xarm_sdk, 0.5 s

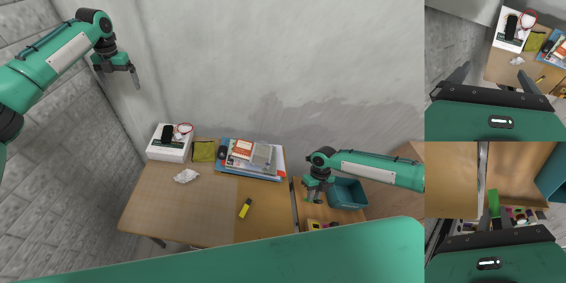R 355 -484 123, -39 -2 -92, 5 -100 0, 23. L 772 246 474, 1 1 -100, -20 -98 -1, 110. Base. Head -8 50. Camera 132 -13 858, 63 -9 -77, -15 -99 0
right.set_servo_cartesian([354.5, -484.4, 123.5, -179.8, 23.1, 2.8])
right.set_gripper_position(177)
left.set_servo_cartesian([772.5, 246.1, 473.8, -179.4, -0.2, -11.7])
left.set_gripper_position(850)
base.move(0.0, 0.0, 0.0)
head.move(-8.3, 50.4)

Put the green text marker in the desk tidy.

right.set_servo_cartesian([287.4, -563.7, 130.3, -180.1, 40.1, -9.6])
right.set_gripper_position(111)
left.set_servo_cartesian([772.4, 246.0, 473.9, -179.4, -0.2, -11.7])
base.move(0.1, 0.0, 0.0)
